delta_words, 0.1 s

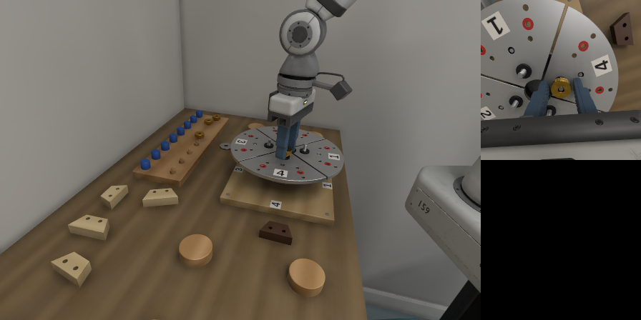R 110 272 517, 0 100 -1, -55 0 -83, 35. Base. Camera 388, 3 51 86, 100 -6 0

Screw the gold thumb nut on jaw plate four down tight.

R right 0 cw 10 close 34 B500500500
